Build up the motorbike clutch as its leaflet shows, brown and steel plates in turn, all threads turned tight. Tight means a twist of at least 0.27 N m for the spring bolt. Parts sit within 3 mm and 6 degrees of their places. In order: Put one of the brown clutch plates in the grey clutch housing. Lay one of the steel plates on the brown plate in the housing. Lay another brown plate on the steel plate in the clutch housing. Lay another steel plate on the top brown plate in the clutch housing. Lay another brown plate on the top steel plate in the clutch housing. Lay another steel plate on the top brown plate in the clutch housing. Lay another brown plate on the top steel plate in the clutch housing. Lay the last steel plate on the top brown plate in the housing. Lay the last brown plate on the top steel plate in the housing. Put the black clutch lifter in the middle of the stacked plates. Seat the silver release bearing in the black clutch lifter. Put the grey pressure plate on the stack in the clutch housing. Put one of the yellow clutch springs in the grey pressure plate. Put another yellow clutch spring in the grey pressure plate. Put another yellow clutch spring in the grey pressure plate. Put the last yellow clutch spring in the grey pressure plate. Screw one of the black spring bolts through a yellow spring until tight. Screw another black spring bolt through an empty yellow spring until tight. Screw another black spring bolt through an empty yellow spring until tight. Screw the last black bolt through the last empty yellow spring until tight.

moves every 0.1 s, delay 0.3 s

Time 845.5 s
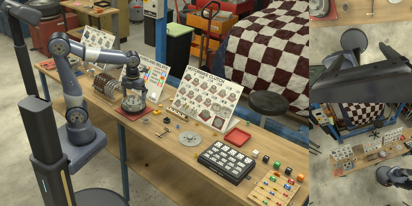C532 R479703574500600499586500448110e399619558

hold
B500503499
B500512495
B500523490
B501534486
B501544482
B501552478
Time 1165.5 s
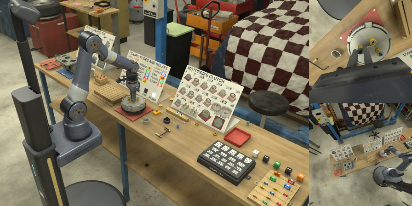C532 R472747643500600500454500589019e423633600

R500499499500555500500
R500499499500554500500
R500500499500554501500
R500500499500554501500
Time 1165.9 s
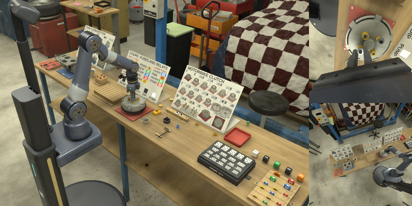C532 R472747643500600500528500596019e423633600

R500500499500554500500
R500500499500554500500
R500500499500554500500
R500500499500554500500
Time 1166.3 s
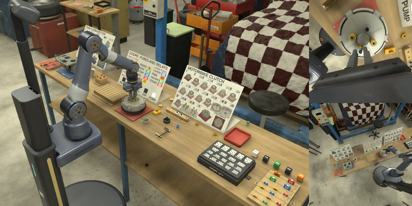C532 R472747643500600500590500544019e423633600

R500500499500554501500
R500500499500553501500
R500500499500554500500
R500500499500554500500
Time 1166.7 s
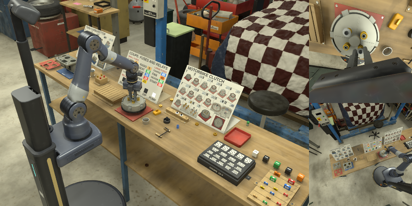C532 R472747643500600500593500464019e423632600

R500500499500555500500
R500500499500555501500
R500500499500554501500
R500500499500553500500
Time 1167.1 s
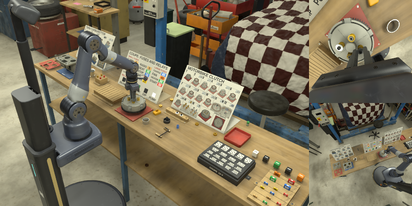C532 R472747643500600500537500407019e423633600

R500500499500554500500
R500500499500555500500
R500500498499554500500
R500500498500554500500
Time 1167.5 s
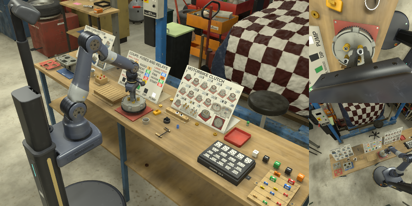C532 R472747643500600500457500410019e423633600

R500500498500554500500
R500500498500554501500
R500500498499555501500
R500500498499551500510
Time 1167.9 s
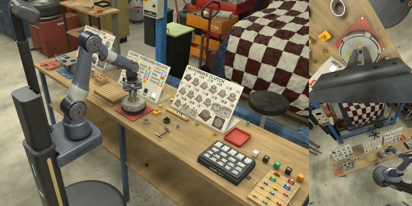C532 R472747643500600500408500462019e423633600

R500500498500531500508
R500499499500509500500
R500499500500480500500
R500500500500457500500
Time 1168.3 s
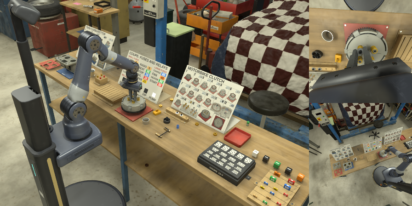C532 R472747643500600499413500549023e423633601

R500500499500448500500
R500499499500446500500
R500499500500446500500
R500500500501446500500
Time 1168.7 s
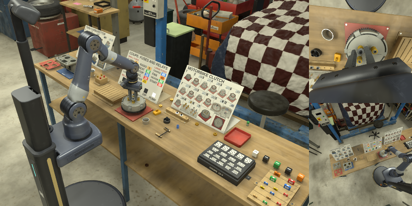C532 R472747642500600500404500528027e423633601

R499500499501446500500
R499499499500446500500
R500499499500446499500
R500500499500446500500
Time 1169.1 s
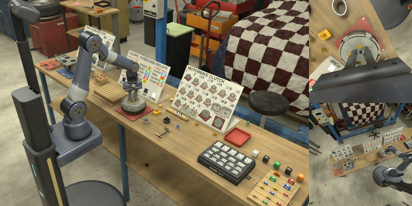C532 R472747643500600500414499448027e423633601

R500500499500446500500
R500500500500446500500
R500499500500446500500
R500499499500446500500
